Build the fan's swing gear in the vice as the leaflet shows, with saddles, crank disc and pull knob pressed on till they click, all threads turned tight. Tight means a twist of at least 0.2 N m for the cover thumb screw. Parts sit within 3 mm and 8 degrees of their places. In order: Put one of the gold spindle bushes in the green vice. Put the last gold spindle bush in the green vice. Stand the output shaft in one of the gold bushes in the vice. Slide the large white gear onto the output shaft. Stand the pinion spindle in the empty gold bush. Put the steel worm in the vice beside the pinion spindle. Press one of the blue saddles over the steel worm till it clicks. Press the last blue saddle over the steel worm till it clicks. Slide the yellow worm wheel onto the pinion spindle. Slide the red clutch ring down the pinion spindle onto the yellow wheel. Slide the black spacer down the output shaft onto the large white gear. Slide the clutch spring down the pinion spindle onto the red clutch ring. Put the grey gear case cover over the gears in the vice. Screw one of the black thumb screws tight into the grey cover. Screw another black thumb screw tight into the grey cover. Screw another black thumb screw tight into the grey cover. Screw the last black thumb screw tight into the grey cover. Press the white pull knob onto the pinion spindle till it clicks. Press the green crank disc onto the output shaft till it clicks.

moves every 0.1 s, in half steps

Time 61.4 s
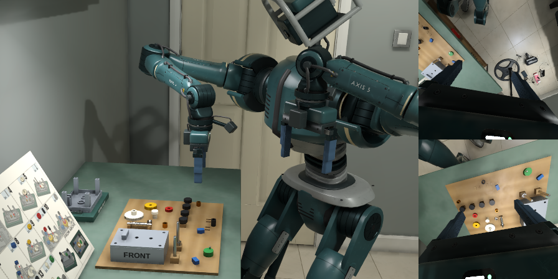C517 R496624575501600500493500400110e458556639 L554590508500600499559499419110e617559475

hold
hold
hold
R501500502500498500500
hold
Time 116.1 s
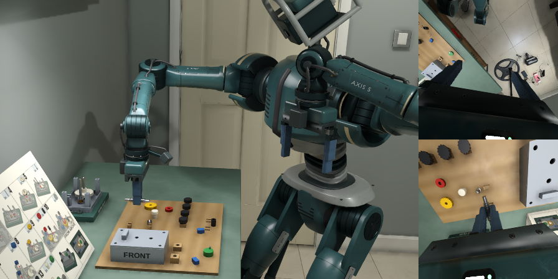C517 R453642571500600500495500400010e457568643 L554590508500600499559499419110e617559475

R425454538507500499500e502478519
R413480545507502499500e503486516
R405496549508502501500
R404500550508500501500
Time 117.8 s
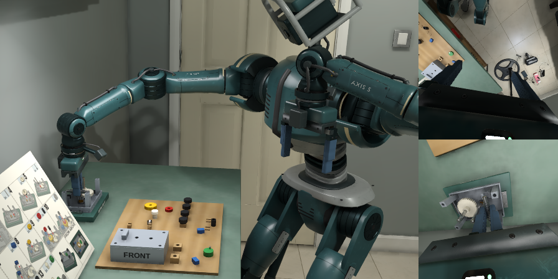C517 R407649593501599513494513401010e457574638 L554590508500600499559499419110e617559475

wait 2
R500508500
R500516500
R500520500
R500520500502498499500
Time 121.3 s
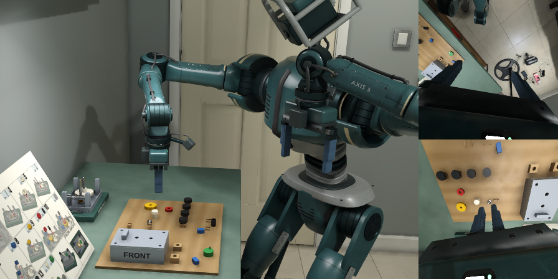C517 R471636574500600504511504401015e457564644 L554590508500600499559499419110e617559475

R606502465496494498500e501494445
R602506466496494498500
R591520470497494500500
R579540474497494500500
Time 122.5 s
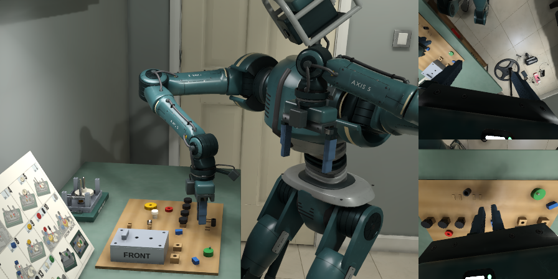C517 R498655565500600500517500401015e459573623 L554590508500600499559499419110e617559475

hold
hold
hold
R487478497500500500509
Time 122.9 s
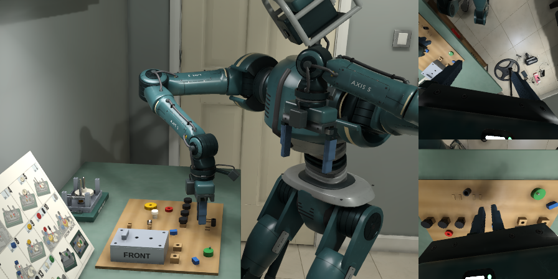C517 R498655565500600500517500401015e459573623 L554590508500600499559499419110e617559475

R469460497
R437468492
R414492490
R428520491e497504518
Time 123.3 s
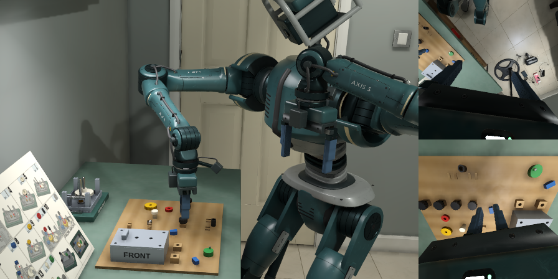C517 R485650563500600500517500401024e458570628 L554590508500600499559499419110e617559475

R461536496e499510498
R486530499e500512500
hold
hold
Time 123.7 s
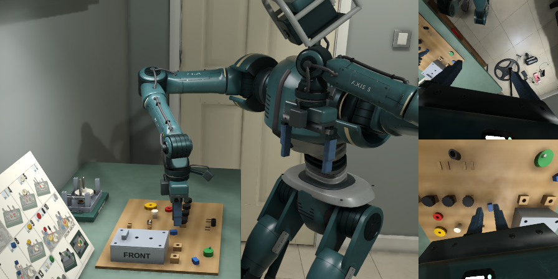C517 R482655563500600500517500401024e458572628 L554590508500600499559499419110e617559475

hold
hold
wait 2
R497516497
R495532494500502500500
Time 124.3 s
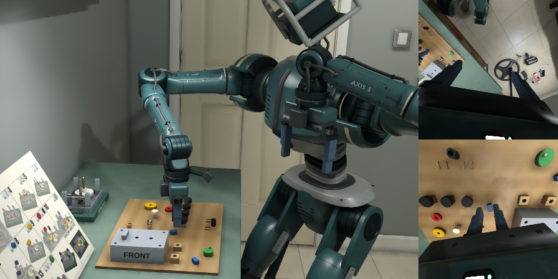C517 R481657562500600500517500401024e458573628 L554590508500600499559499419110e617559475

R496538495
R497532497
R500520497
hold
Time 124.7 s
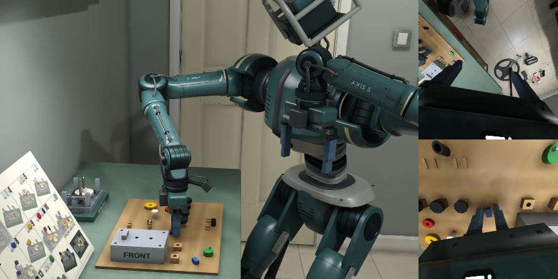C517 R481662562500600500516500401024e458577626 L554590508500600499559499419110e617559475

R500500500
hold
R498500501500500500476
hold
hold
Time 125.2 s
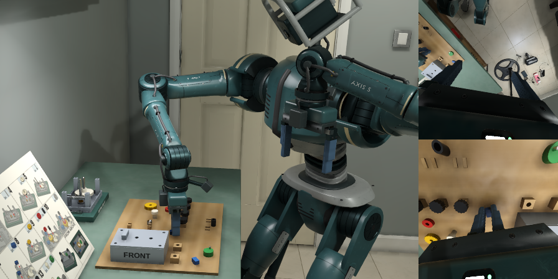C517 R481662562500600500516500401012e458577627 L554590508500600499559499419110e617559475

hold
hold
hold
R500470500
R498438501
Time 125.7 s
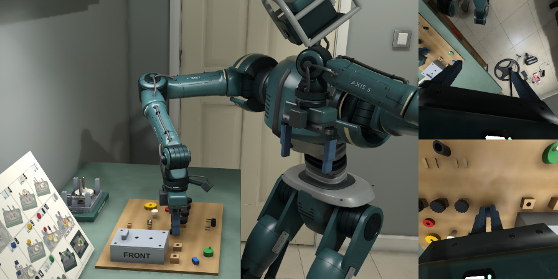C517 R481660562500600500516500401011e458576627 L554590508500600499559499419110e617559475

R488410504500494500500e495446522 Le500500500
R475404510500488500500e497442528
R450410520500476500500
R429430530500466500500
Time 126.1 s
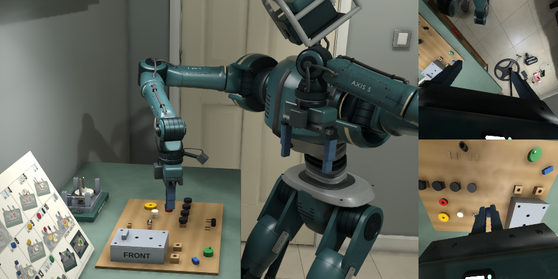C517 R475641564500600499525500403011e457565634 L554590508500600499559499419110e617559475

R409456538502458499500
R400478542502452499500
R396492543501450502500
R396498543501450502500
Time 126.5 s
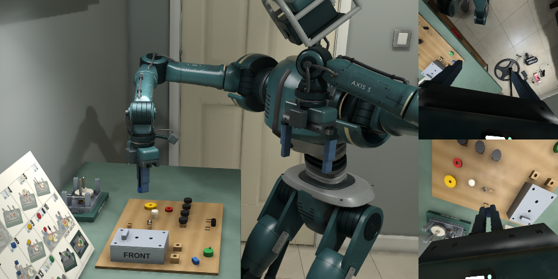C517 R455635572500600500555499417011e457564645 L554590508500600499559499419110e617559475

R396500543501448502500e503500529
R394502545500448500500
R394500545500448500500
R396500543501448502500
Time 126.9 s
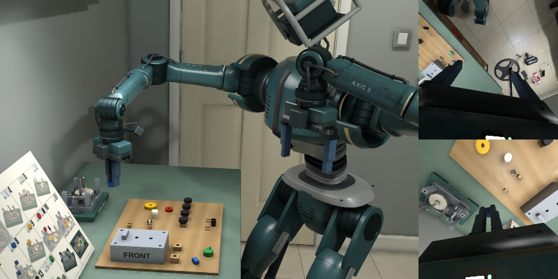C517 R433635581501600500581499442011e457566650 L554590508500600499559499419110e617559475

R396500543500450503500
R396500543500450503500
R394500545501448502500e497508474
R401506540501450502500
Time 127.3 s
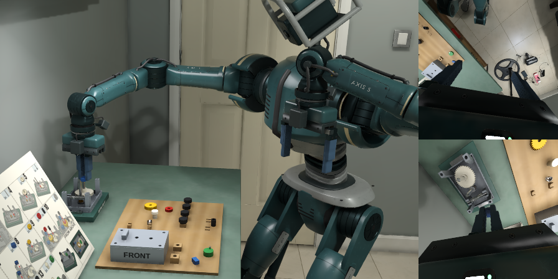C517 R411635589500600499597499475011e457569648 L554590508500600499559499419110e617559475

R426526529501462502500
R455552518501478502500
R479560506501490502500
R493554501500496503500
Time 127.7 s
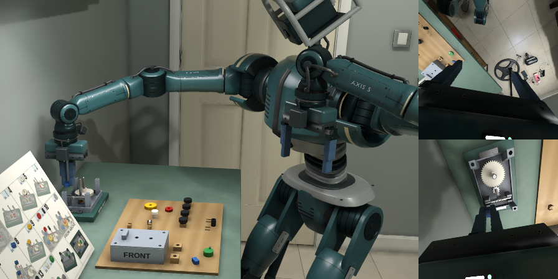C517 R400644594500600500600500493011e457575641 L554590508500600499559499419110e617559475

R499532498
R500520500
hold
hold
hold
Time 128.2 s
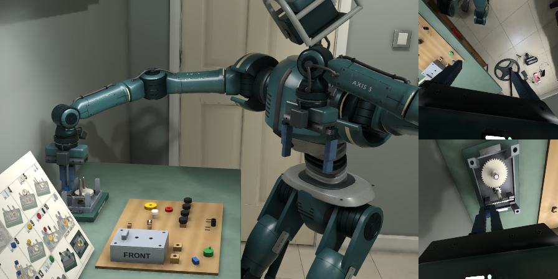C517 R400646594499600498600501494011e457576641 L554590508500600499559499419110e617559475

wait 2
R500510500
R500502500
R501500504502500499500
R499498508
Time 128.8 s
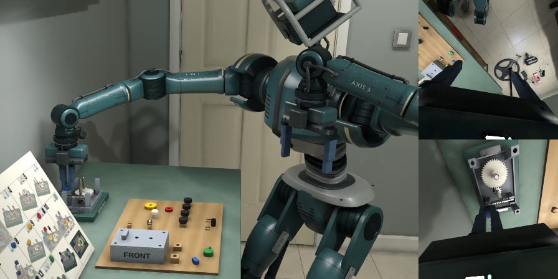C517 R400646594499600499600501494011e457576641 L554590508500600499559499420110e617559475

hold
R501498502
hold
hold
hold
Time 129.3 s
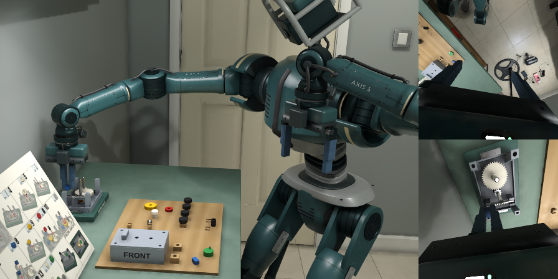C517 R400645595499600499600500494011e457575642 L554590508500600499559499419110e617559475

R499514498
R500526497
R503530497
R502524499500498500500
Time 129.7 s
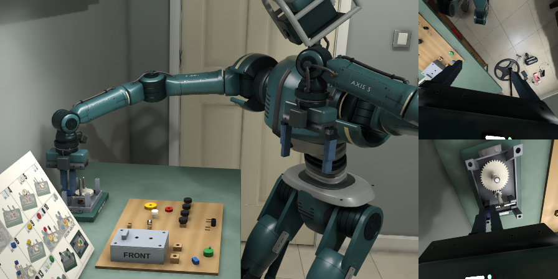C517 R400650594500600499600500494011e457578641 L554590508500600499559499419110e617559475

R500518500
R500518500
hold
R500520500
R500520500502500499500
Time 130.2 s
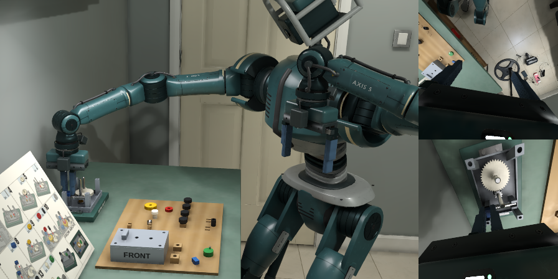C517 R400650594499600499600500495011e457578641 L554590508500600499559499419110e617559475

hold
hold
R500514500
R500506500
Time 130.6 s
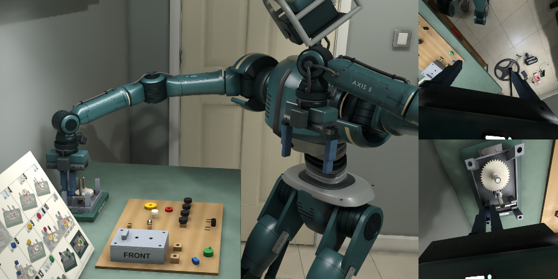C517 R400650594500600499600500495011e457578640 L554590508500600499559499419110e617559475

R500500500e500488500
R500494500e500490503
Re500496503
hold
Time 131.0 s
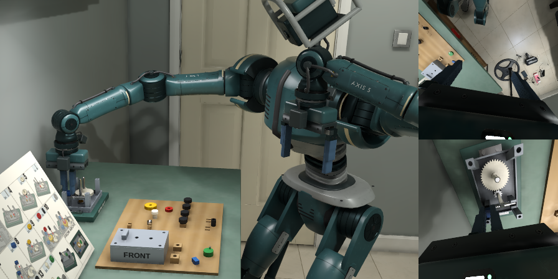C517 R400649594500600499600500495011e457577641 L554590508500600499559499419110e617559475

hold
hold
hold
R500506500
R500510500
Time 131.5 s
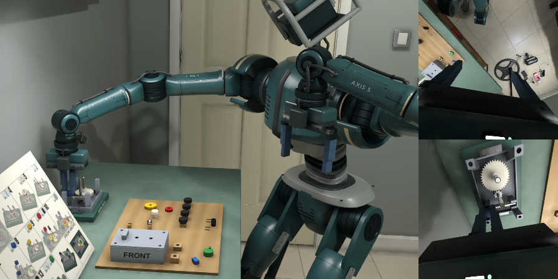C517 R400650594500600499600500495011e457577641 L554590508500600499559499419110e617559475

R500512500
R500514500
R500520500
R500524500
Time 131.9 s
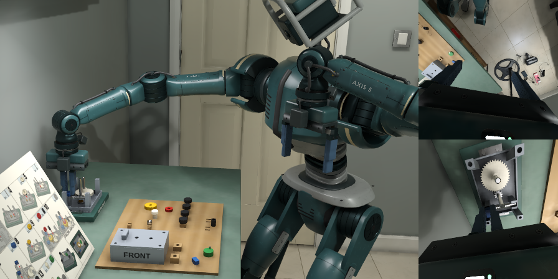C517 R400650594500600499600500494011e457578640 L554590508500600499559499419110e617559475

R500526500
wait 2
R500518500
R500510500
R500502500
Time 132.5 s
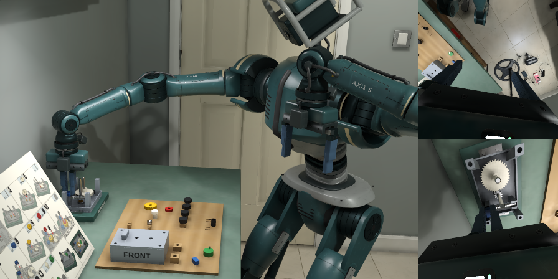C517 R400650594500600499600500495011e457578640 L554590508500600499559499419110e617559475

R500496500
R500494500
hold
hold
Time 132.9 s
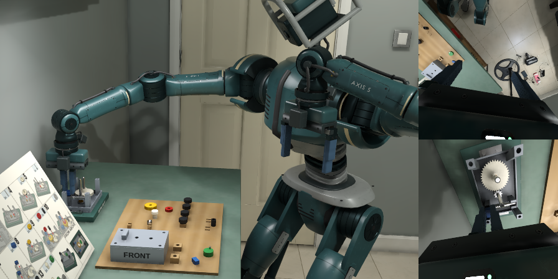C517 R400649594500600499600500495011e457577641 L554590508500600499559499419110e617559475

hold
R500506500
R500512500
R500516500
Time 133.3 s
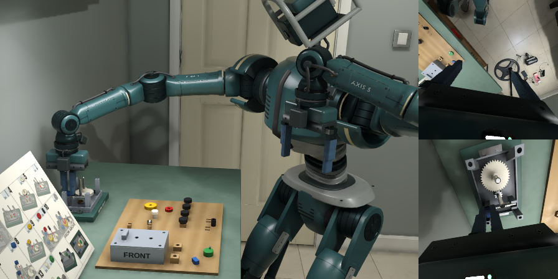C517 R400650594500600499600500495011e457578641 L554590508500600499559499419110e617559475

R500518500
R500524500
R500530500
hold
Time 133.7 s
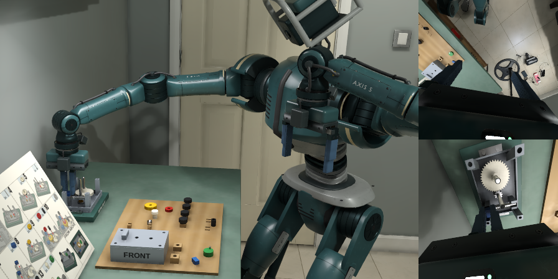C517 R400650594500600498600500494011e457578640 L554590508500600499559499419110e617559475

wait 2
R500522500
R500512500
R500502500
R500494500
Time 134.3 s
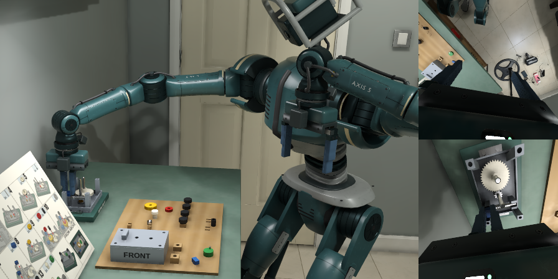C517 R400650594500600499600500495011e457578641 L554590508500600499559499420110e617559475

hold
R500494500
hold
hold
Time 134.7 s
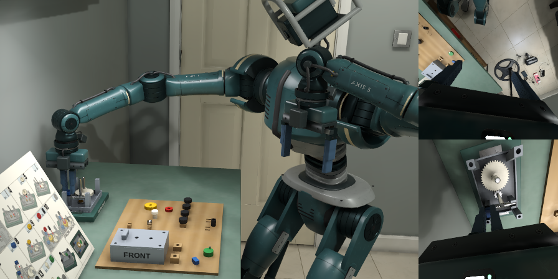C517 R400649595500600499600500495011e457578641 L554590508500600499559499419110e617559475

hold
R500504500
R498508501
R498512501e501500494
R500512497
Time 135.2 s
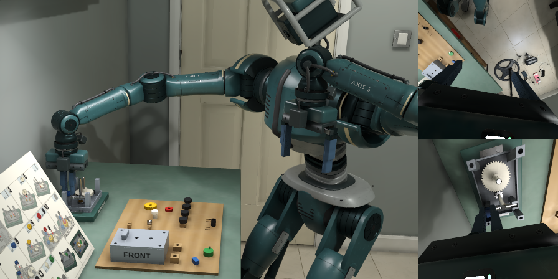C517 R400650595500600499600500494011e457578641 L554590508500600499559499419110e617559475

R500514500
R500518500
R500520500
hold
hold
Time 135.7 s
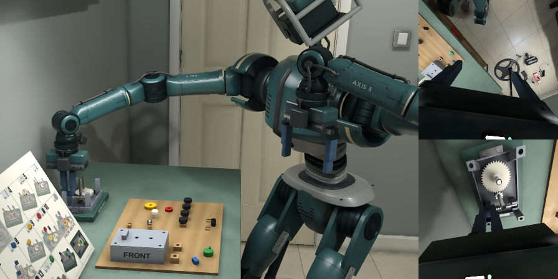C517 R400650595500600499600500494011e457578640 L554590508500600499559499419110e617559475

R502512499
R502506499
R500500497
R500494497
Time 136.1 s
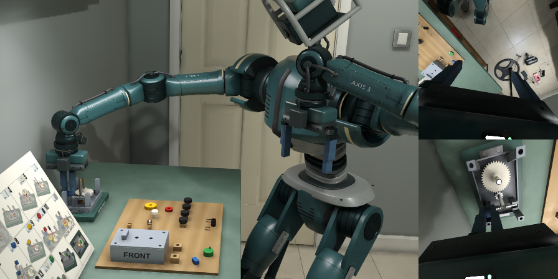C517 R400650595500600500600500495011e457578640 L554590508500600499559499419110e617559475

hold
R500492497
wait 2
R500492497497502500510
R500492497497502500509
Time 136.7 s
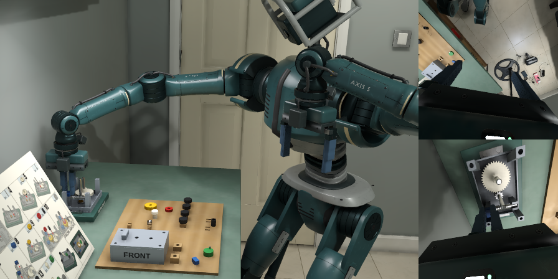C517 R400650595500600499600500494014e457577640 L554590508500600499559499419110e617559475

hold
hold
R500504503
hold
